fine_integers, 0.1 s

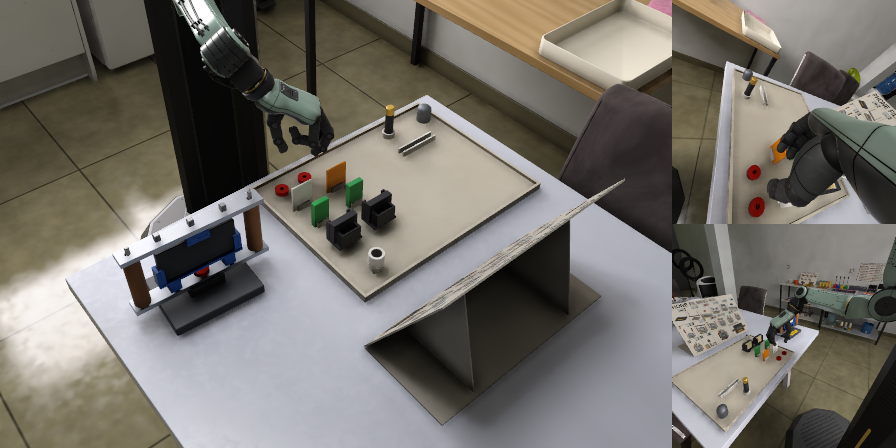R 345 236 882, 0 0 -100, -1 100 0, 45, tips 20 24 149, 31 87 150, 8 88 150, -13 48 79. Base. Camera 1455 265 1778, -70 3 -71, 4 100 1
34504,23560,88171,-165,31369,75,4492,1993,2369,14862,3066,8725,15004,784,8817,15003,-1346,4827,7923,0,0,0

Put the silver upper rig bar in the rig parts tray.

37652,21609,91611,1499,31412,101,4450,1980,2436,14860,3063,8694,15002,781,8826,14999,-1352,4882,7866,-14,0,-1
